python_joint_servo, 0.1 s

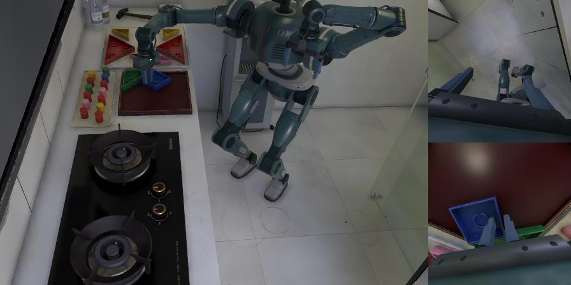R joints 79 59 -70 90 -96 99 119, 495 -356 51, 1 1 -100, 100 0 1, 20. L joints -9 134 41 110 -40 96 -138, 329 256 294, 0 0 -100, 0 -100 0, 110. Torso joints 264. Base. Camera 1493 732 1021, -60 -43 -67, -62 78 6
right.servo_j([1.371, 1.026, -1.227, 1.562, -1.677, 1.729, 2.079])
right.gripper.move(0.020)
left.servo_j([-0.154, 2.330, 0.709, 1.912, -0.704, 1.673, -2.409])
left.gripper.move(0.110)
torso.move(0.264)
base.move(0.000, 0.000, 0.000)

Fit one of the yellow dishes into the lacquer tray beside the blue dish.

right.servo_j([1.383, 1.127, -1.198, 1.652, -1.636, 1.768, 2.113])
left.servo_j([-0.153, 2.331, 0.710, 1.913, -0.703, 1.673, -2.407])
